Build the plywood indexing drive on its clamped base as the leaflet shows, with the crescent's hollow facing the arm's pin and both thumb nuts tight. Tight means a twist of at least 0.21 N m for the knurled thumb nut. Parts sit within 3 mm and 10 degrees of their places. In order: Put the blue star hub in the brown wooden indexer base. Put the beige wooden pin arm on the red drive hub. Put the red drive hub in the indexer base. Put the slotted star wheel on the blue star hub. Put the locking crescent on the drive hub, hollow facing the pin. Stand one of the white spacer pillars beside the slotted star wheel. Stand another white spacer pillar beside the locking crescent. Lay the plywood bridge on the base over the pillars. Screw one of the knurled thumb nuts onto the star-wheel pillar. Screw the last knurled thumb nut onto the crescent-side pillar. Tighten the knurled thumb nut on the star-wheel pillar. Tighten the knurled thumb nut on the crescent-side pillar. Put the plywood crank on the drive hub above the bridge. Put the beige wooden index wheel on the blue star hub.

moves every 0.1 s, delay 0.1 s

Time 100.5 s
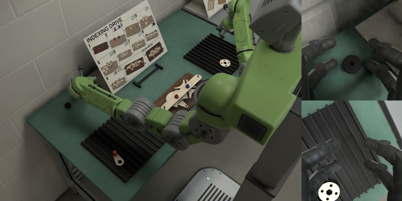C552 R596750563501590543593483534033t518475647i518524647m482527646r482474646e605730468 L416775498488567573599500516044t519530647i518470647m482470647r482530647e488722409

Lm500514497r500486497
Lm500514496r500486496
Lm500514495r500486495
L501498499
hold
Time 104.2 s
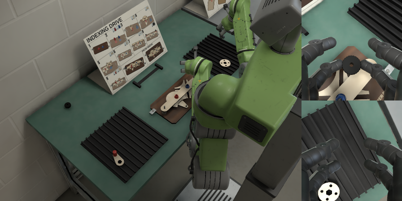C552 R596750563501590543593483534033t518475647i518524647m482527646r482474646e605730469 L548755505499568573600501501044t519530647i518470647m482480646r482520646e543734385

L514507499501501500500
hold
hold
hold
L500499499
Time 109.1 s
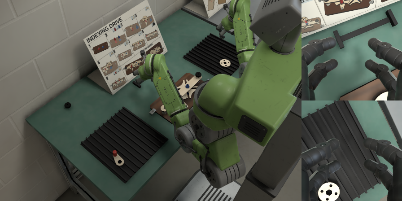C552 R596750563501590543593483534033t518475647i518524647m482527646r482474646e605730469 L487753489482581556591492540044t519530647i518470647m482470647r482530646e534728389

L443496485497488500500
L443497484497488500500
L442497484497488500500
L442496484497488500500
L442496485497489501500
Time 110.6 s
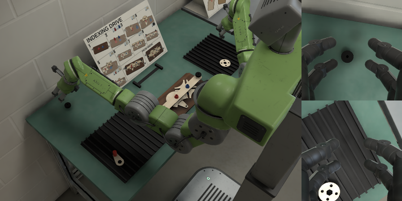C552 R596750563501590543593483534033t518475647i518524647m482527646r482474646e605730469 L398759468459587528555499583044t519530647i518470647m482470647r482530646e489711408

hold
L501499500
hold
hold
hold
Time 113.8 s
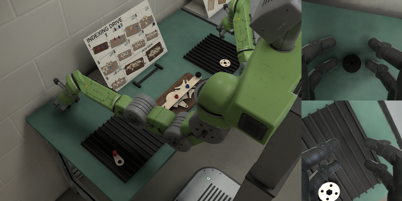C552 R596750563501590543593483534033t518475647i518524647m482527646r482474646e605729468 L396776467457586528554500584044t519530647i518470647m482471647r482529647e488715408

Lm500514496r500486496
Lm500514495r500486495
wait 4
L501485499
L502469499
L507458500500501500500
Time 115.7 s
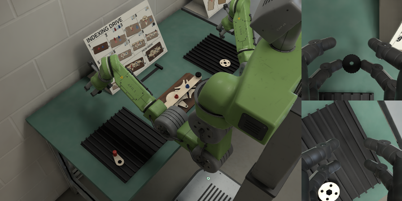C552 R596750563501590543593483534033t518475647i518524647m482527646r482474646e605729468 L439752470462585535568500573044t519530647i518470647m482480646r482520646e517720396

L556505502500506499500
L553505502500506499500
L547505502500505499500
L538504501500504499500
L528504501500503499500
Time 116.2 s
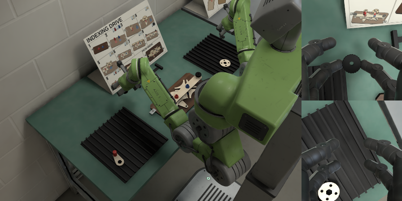C552 R597750563501590543593483534033t518475647i518524647m482527646r482474646e605729468 L468754471465585539575500566044t519530647i518470647m482480646r482520646e532724387

L515502500
hold
L501500499
hold
B499500500
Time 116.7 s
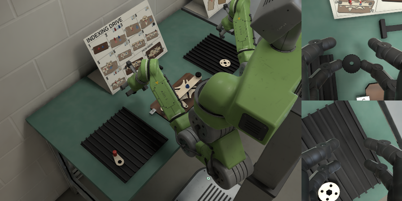C552 R596750563501590543593483534033t518475647i518524647m482527646r482474646e605729468 L475755472467585540577500564044t519530647i518470647m482480646r482520646e535725384

B492497500
B479493500
B465488500
B454484500
B448482501
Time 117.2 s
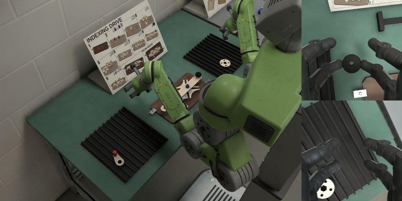C552 R603750560502590543592482534033t518475647i518524647m482527646r482474646e613729464 L482756469468586540577499564044t519530647i518470647m482480646r482520646e543725380

B449482501
B454484500
B465488500
B479493500
hold
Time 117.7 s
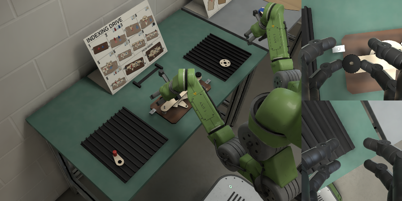C552 R631749548500590544593483534033t518475647i518524647m482527646r482474646e638729454 L510754457467585540577500564044t519530647i518470647m482480646r482520646e568725370

hold
hold
hold
hold
hold
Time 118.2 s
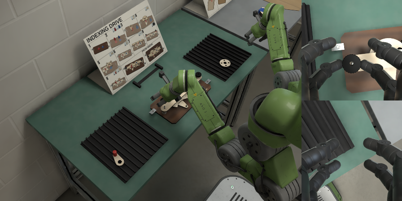C552 R630750549501590543592482534033t518475647i518524647m482527646r482474646e639729454 L509756457467586540577499564044t519530647i518470647m482480646r482520646e569725370

hold
hold
hold
hold
L501504499
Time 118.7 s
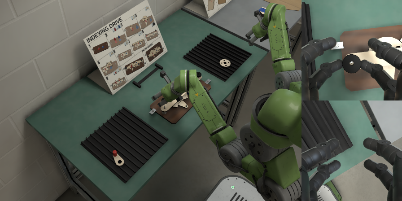C552 R631750548501590543593483534033t518475647i518524647m482527646r482474646e639729454 L510755457467586540577499564044t519530647i518470647m482480646r482520646e569725369

Re500499500 L502508498e500507499
Re500498500 L502509498500501500500e500509500
L501508498
L500504499500500499500
hold
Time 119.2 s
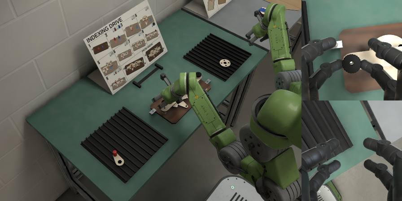C552 R631750548501590543593483534033t518475647i518524647m482527646r482474646e639729453 L510759457468586540577499563044t519530647i518470647m482480646r482520646e570728369

hold
hold
hold
L500501498500500501500
L500504499
L501505499
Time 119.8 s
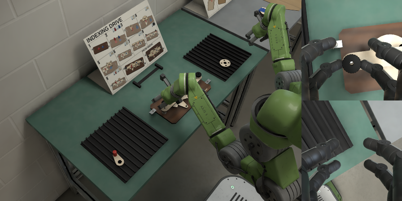C552 R631750548501590543593483534033t518475647i518524647m482527646r482474646e639729453 L510760457468586540577499564044t519530647i518470647m482480646r482520646e570728369

L500504499
L500504499
L500504499
L501504498
L501504498
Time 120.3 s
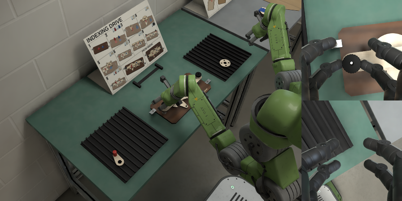C552 R631750548501590543593483534033t518475647i518524647m482527646r482474646e639729453 L510763457467586540577500564044t519530647i518470647m482480646r482520646e570729369

L500504499
L500504499
hold
hold
Lm500491500r500509500
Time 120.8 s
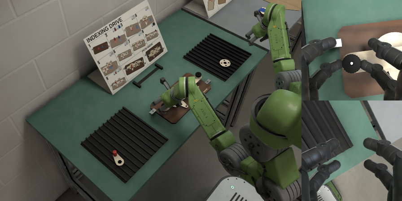C552 R631750548501590543593483534033t518475647i518524647m482527646r482474646e639729453 L510765457467586540577500564044t519530647i518470647m482480646r482520646e570730368

Lm500492499
hold
Lm500492500r500507500
Lm500496501r500502501
Lm500498502
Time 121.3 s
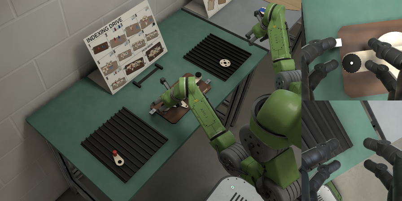C552 R631750548501590543593483534033t518475647i518524647m482527646r482474646e639729453 L510765457468586540577500564044t519530647i518470647m482470645r482530646e570730368

Lm500501501
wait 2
R487499492498496499500t500496499i500505500m500502500r500497500e497501500 L499499500495497496500t500498499i500502499r500499500e492496513
R472498483496491498500e494500499 L498499502490494492500t500494499i500508499m500507499r500493499e484493526
R459498477494487497500e491500499 L496499503487492488500t500497500i500502500m500502500r500498500e479491533
R452499473492484497500i500501500e489498500 L496501501486491486500t500497499i500505499m500505499r500495499e476488536
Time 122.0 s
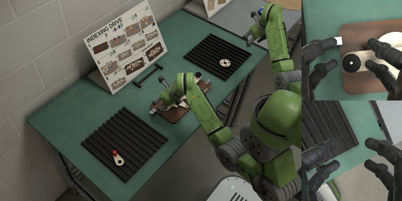C552 R625750545500591541590482540039t518473646i518528647m482528646r482472646e638729453 L510765457471590532574500567040t519528646i518472646m482471646r482528646e567728374

R448499471492483498500e493498501 L496501501486491485500t500501501i500498501m500499501r500501501e476482534
R448499470492483498500e487494502 L497501500487491485500e486488520
R449500470492483497500 L498501499489492486500t500501501
R448502470492483497500 L498501499490493488500i500499500
R447503470492483497500 L498499499494496493500
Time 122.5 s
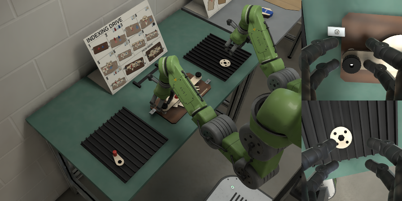C552 R597750530495596527572485568042t518471646i518529647m482528646r482471646e631727453 L509766457494600505562500578038t519527647i518473647m482473647r482527647e555720391

R448505471491484496500
R448506471491485496500 L501499499
R449506470492485497500
R452506472492485497500
R456506475493487497500
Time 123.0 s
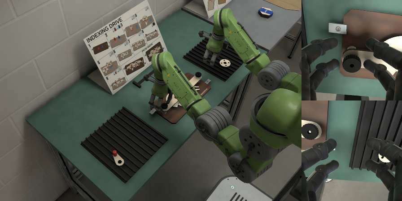C552 R568753514497599510548492587041t518471646i518529647m482529646r482471646e619720456 L508766457500600500559500581038t519527647i518473647m482473647r482527647e552716394

R464504480494490499500
R474503485495492500500
R487501491
R497499497
Re500491500 Le499495501
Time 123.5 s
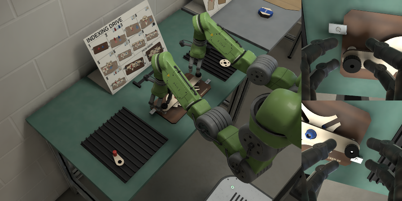C552 R551756505501600500532500595041t518471646i518529647m482529646r482471646e609715458 L508767457500600500559500581038t519527647i518473647m482473647r482527647e552716394

hold
R501499499500500500500
hold
hold
R500505499t500502500i500498500m500499500r500502500
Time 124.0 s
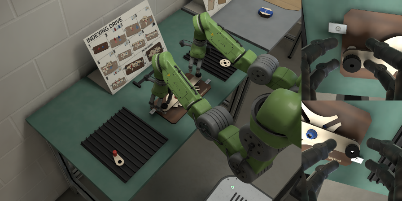C552 R551756504500600500532500595041t518471646i518529647m482529646r482471646e609714458 L508766457500600500559500581038t519527647i518473647m482473647r482527647e552715394

R501512500i500495499m500495499r500505499
R501518500t500501500i500498500m500499500r500502500
R501520500t500503500i500495499m500495499r500505499
R500517499t500500501i500501501m500501501r500499501
R500511499
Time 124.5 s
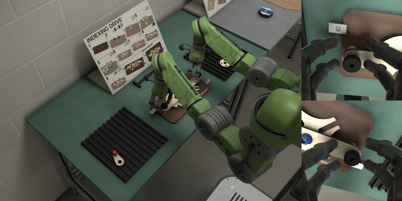C552 R551763505500600500532500595036t518474646i518526646m482526646r482474646e609719458 L508766457500600500559500581038t519527647i518473647m482473647r482527647e552715394

R501505499
R501501499i500501500m500501500
hold
hold
Rt500506500i500494500m500495500r500506500 L501499499500501500500t500494500i500505500m500505500r500494500
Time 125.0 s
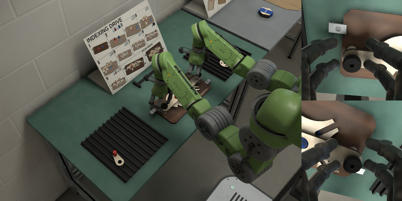C552 R551766505500600500532500595037t518473647i518527647m482527647r482474647e610721458 L508766457500600500559500581038t519527647i518473647m482473647r482527647e552715394

R501499499500501500500 L501498500500502500500
R501499500500502500500t500506500i500494500m500495500e500496500 L501498500500502500500t500494500i500505500m500505500r500494500e499500502
R501499500500503500500t500504500i500495500m500495500r500505500e500496500 L501499499500502500500t500496500i500505500m500505500r500495500
R501499499500505500500t500503499i500496499m500496499r500505499e501496500 L501500499500504500500t500496499i500504499m500504499r500495499e499502501
R502500500500509500500t500506498i500491497m500491497r500510497 L502500500500510500500t500493497i500510497m500510497r500489496e499501502
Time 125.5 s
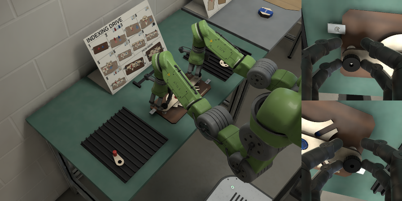C552 R551766505500600500535500593023t518481647i518519647m482522647r482479647e610720458 L508766458500600500562500578024t519519647i518479647m482478647r482521647e552715394

R503500503500526500500t500501500i500499500m500496500r500503500e500500502 L504499501500527500500t500499500i500502500m500503500r500497499
R505499505500544500500m500496500r500503500 L506499503500544500500t500502501m500504500r500497500
R507499505500553500500m500495500 L508499503500552500500r500496499
R508499504501554500500t500499500r500504499 L509500501500554500500m500505499r500495499
R508499502501554500500i500501500m500494499r500505498 L509500499500554500500
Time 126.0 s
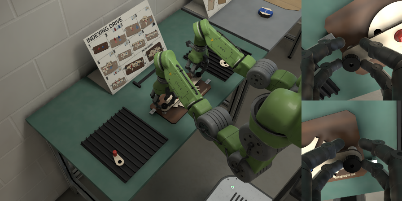C552 R553766507500600500587500550019t518482647i518517647m482521647r482479648e610721459 L511766459500600500598500521020t519518647i518482646m482479647r482521647e552718395

R508500500500554500500e500505501 L509500498500554500500m500506499r500494499e502513500
R509500498500554500500m500493498r500506498 L508500496500554500500
R509499497500554500500e505505498 L507500494500554499500m500507498r500494498e501505500
R507499496500554500500m500493498r500507498 L506500493500554499500m500508498r500493498
R507500494500554500500m500492497e505501496 L505500492500554500500
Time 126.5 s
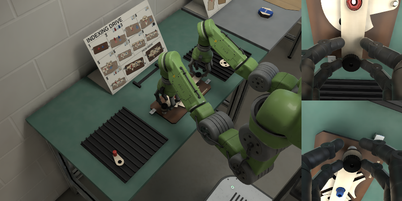C552 R558766507500600500587500451020t518482647i518518647m482521648r482479647e613725458 L515766458500600500568500427020t519518647i518482647m482479648r482521647e554723394

R505500492500554500500r500507498e505499495 L504500491500553500500r500492498e503503495
R504499492500554500500m500491497r500508498e504499495 L502500491500554500500m500509497e502498494
R503499491500554500500e503499495 L500500491500554500500e501497495
R501499491500554500500e502500496 L499500491499554500500m500510497r500491497e501501496
R499500491500554500500m500490497r500509497e501499497 L497500491499554500500m500510497e500501497
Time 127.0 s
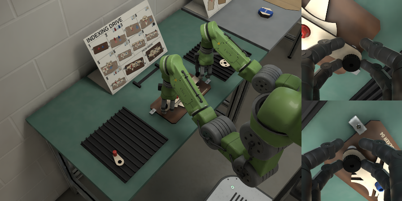C552 R560766503500600500504500400020t518482647i518518647m482520647r482479647e616726455 L516766454500600501473501404020t519518647i518482647m482479647r482520647e556724391

R498500491500554500500e500500497 L496500492500554500500r500490497e499501497
R496499492500554500500r500510497e497501499 L495500494500554500500m500511496r500490497e498500499
R495499493500554500500m500489496e496501500 L494500495500554500500e496501500
R494499495499553501500e496498500 L493500496500553500500m500511496r500489496e496500501
R493499496500554501500m500489496r500511496e496498501 L492500498500554501500m500512496e496500502
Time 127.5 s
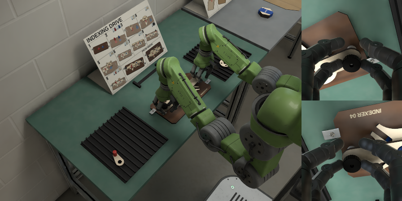C552 R558767499500600500417501445020t518482647i518518647m482520647r482480647e616726453 L513766450501600500404501473020t519518647i518482647m482480647r482521647e555725389

R492499497500554500500m500488496e494501502 L493500500500554501500r500488496e495499503
R492499499500554500500r500512496e493501504 L493499501500554500500e494501505
R492499501500554501500e493499504 L493499503500554500500m500512496r500487496e494500506
R493499502500554501500m500488496r500513496e493500505 L494499504500554501500m500513496e495499506
R494499504500554501500m500488496e493500505 L496499506500554501500r500486496e495499507
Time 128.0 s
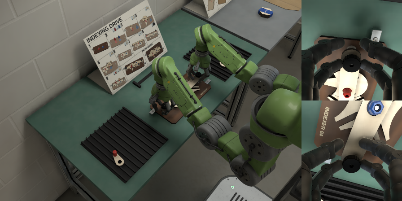C552 R553767499500600500409500542020t518482647i518518647m482520647r482479647e613726454 L509766451501600500427500568020t519518647i518482647m482480647r482521647e553725391

R495499505500554500500r500514496 L497500506500554500500
R496499506500554500500m500487496r500514495 L499500507501554500500
R498499506501550501500r500514495 L500499507501550500500m500514496r500485495
R499499504501531501500r500515495 L501499504500532501500r500485495
R500499501500511500500 Lr500484495
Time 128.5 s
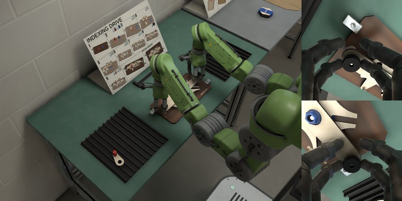C552 R551767503500600500483500598020t518482647i518518647m482520647r482480647e609728457 L507766455500600500514500599020t519518647i518482647m482480647r482520647e550727395

R501499499m500486495
Rr500516495 Lm500515495
Lr500483495
Rm500485495 Lm500516495r500483494
Rr500517494
L501500498
Rm500484495 Lr500482494
Rm500484494 Lm500517494r500482493
Rr500518494 L501500499r500481493
hold
Rt500494500i500506500m500489495r500512494 L501500499500501500500t500505500i500494500m500511495r500487494
R500499499500501500500t500492500i500509500m500493495r500508495 L501500499500502500500t500508500i500491500m500507495r500490494
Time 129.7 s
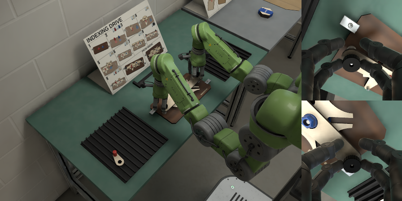C552 R551767503500600500487500599020t518482647i518518647m482520647r482480647e609729458 L508766456500600500517500598020t519518647i518482647m482480647r482520647e550727395

R500499500500502500500t500493500m500494496r500507495 L501500499500502500500m500506496r500492495
R501498500500502501500i500504500m500495496r500506496 L501499499500502500500m500505497r500492496
R501498499501500501500m500496498r500505497 L501499498500500500500m500504498r500493497
R501498498501496500500m500497498r500505498 L501498498501496500500m500503498r500494497
R501497496500482500500m500498499r500504499 L501498496501482500500m500502499r500495498
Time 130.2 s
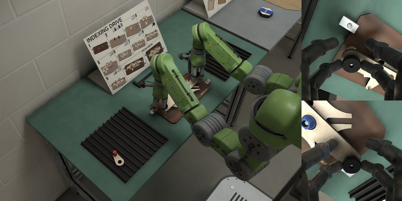C552 R551767503500600500488500599036t518474647i518526647m482520644r482479645e609730458 L508767456500600500519500598037t519526647i518473647m482479645r482521645e550727395

R502498493500461500500m500499500r500503499e503490496 L501498492500462500500m500501499r500496498e500498498
R505498492500448499500m500501500r500502499 L502499490500448500500m500501500r500498499
R507499492500445499500m500501501r500501500 L504499491500444500500m500500501r500498500
R507500494500445500500m500502501r500501500 L506500492500444500500m500499501r500499500
R508500496500444500500m500502501r500500501 L506500493500445500500m500498501r500500501
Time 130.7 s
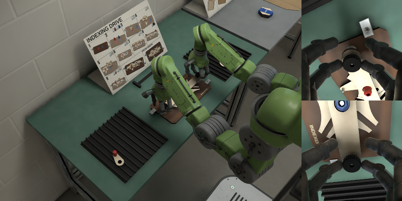C552 R553766500500600500426500567036t518474647i518526647m482522645r482478645e612726455 L508767452500600500450500587037t519526647i518473647m482479645r482522645e552726392

R509500497500444500500m500503501r500498501 L507500494500445499500m500496501
R509499498500444500500m500503501r500498501 L508499496500444499500m500496501r500500501
R509499500500445499500r500497501 L509499498500444500500r500501500
R509500502500444499500r500497501e503496500 L510499500500445500500r500502501e503495498
R507500504500444500500m500501500e502501501 L509499502500445500500m500499500r500503501e503498500
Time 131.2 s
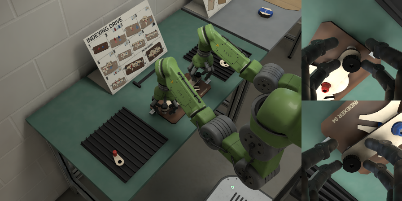C552 R557766499500600500405500468036t518474647i518526647m482525646r482476646e616721452 L512767450500600500400500498037t519526647i518473647m482475646r482523646e556720388

R506500506500444500500e501502502 L508500503500444500500e502498501
R505499507500445500500r500499500e500500503 L507499504500444499500r500502500e501499503
R504499507501445500500e499501503 L506499506500445499500e500498504
R501499507501444500500e499502502 L504499507500445500500e499496505
R500499507500444500500e498502503 L502500507500444500500e499494506
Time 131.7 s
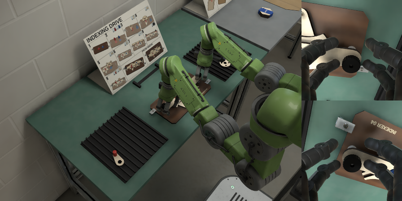C552 R560767502500600500481500402036t518474647i518526647m482526646r482474647e617722453 L516766453500600500452500412037t519526647i518473647m482474646r482526647e557719389

R498499507500444499500e497502504 L501499508501444500500e497496506
R496499507501444500500e496502504 L499499508501444500500e497494507
R495499506500444500500e497502503 L497500506500444500500e496492507
R494498505500444500500e496501504 L496498506500444500500e495495507
R493499503500445500500e496502503 L495499505500445500500e495495506
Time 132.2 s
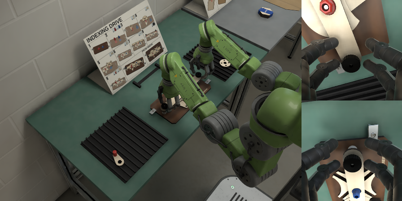C552 R558767507500600500577500436036t518474647i518526647m482526646r482473647e614722457 L516767457500600500553500415037t519526647i518473647m482474646r482526647e556716392

R492499501500444500500e496502503 L493499503501444500500e495496505
R492499499501444500500e496501503 L492499501501444500500e495497504
R493500497501444500500e497502501 L492500499500444500500e495497503
R493498496500444500500e497502501 L493499498500444501500e496497502
R494499494500444500500e495501502 L493499497500444501500e496500501
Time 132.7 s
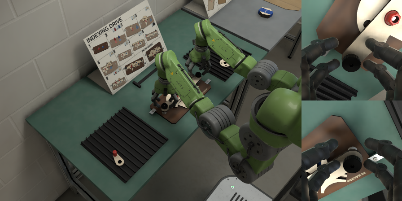C552 R554767507500600500594500535036t518474647i518526647m482526646r482473647e611722458 L512767459501600500600499505037t519526647i518473647m482474646r482526647e553713394

R495499492500444500500e497502500 L493499495500445500500e496500500
R496499492500444500500e498502500 L494499493500445500500e497498498
R498499493500457500500 L496499494500457500500e498501498
R499499496500480500500 L499500497500479500500
R500499498500495500500
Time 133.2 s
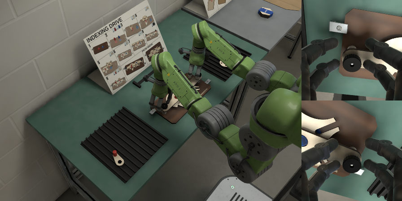C552 R551767504500600500522500598036t518474647i518526647m482526646r482473647e610722457 L508766457500600500551500586037t519526647i518473647m482474646r482526647e552713394

hold
L501499499
hold
hold
R501499499500501500500t500505500i500495500m500495500r500506500e501496500 Lt500494500i500505500m500505500r500495500e499501501
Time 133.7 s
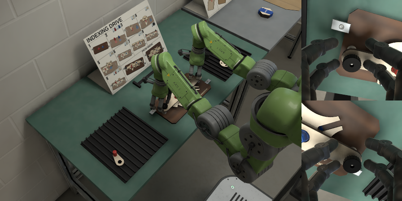C552 R551767504500600500518500598036t518474647i518526647m482526646r482473647e610721457 L508767457500600500547500588037t519526647i518473647m482474646r482526647e552713394

R501499500500502501500e500495500 L501498500500502501500
R501500500500503500500t500505500i500495500 L501499500500503501500t500494500i500505500r500495500
R501500500500503500500t500504500i500495500m500495500r500505500 L501500500500503500500t500496500i500505500m500505500r500495500
R501499500500504500500t500503499i500496499m500496499r500505498 L501499500500504500500t500497499i500503499m500503499r500496499
R501499500500509500500t500507497i500489496m500488496r500513495 L501499500501509500500t500493498i500509497m500510497r500490497
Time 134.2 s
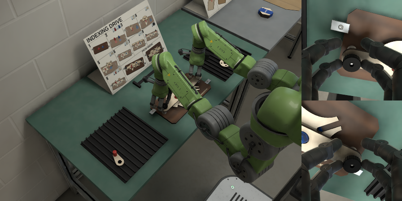C552 R551767504500600500521500598025t518480647i518521647m482522647r482478647e610720457 L508766457500600500550500586025t519519647i518479647m482478647r482522647e552714394

R503499503500527500500t500511495i500482492m500481492r500521491 L503500502501527500500t500490496i500514494m500516494r500484494
R504499505501545500500i500486494m500482493r500519493 L506499504500545500500t500493497i500511496m500514495r500485495
R506499506501554500500t500504498i500493497r500518493 L508499504500554500500t500505502i500495503m500502501r500497500
R508499505500556501500t500499501i500501501m500485495r500516495 L509499502500556500500
R508499503500555501500t500497501i500504502m500487495r500513495e503501501 L509499500500555500500e502514502
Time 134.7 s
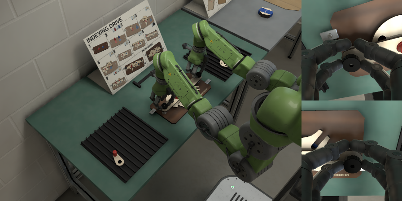C552 R552767507500600500573500568000t518490642i518504640m482521646r482480646e610723458 L510766459500600500591500542005t519511644i518490643m482479646r482520646e552716395

R509499501500555500500t500497501i500505502m500488496r500512496e503499500 L509500499500555500500m500504500r500496500e501511502
R509499499500555500500t500493504i500512506m500497501r500502501e501500500 L509500497500555500500m500505499r500495499e502511500
R509499498500555500500i500511505 L508500495500555500500m500506499
R508499496500555500500m500496500r500503500 L507500494500555500500r500495499
R507500494499556500500m500495499r500504499e504503497 L506500493499555500500m500507498r500495499
